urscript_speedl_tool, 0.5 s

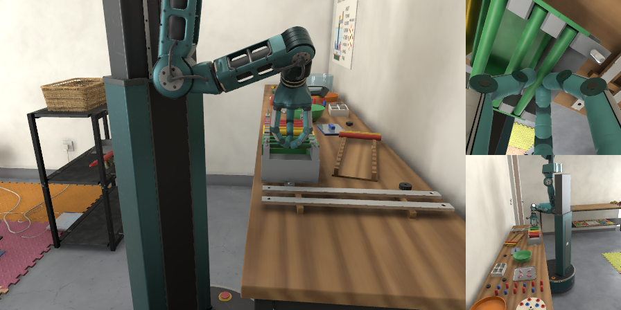R 140 263 833, 0 100 0, -11 0 -99, 7, tips 0 -18 152, 7 4 149, -7 4 149. Base. Camera 355, 0 33 94, 100 1 0

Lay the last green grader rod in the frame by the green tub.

speedl(in_tool([0.001, -0.002, -0.004, 0.00, 0.00, 0.00]), a=5)
rq_move(209)
set_thumb([0.000, -0.028, 0.011])
set_index([0.037, 0.021, 0.015])
set_middle([-0.037, 0.021, 0.015])
set_base([0.000, 0.000, 0.000])
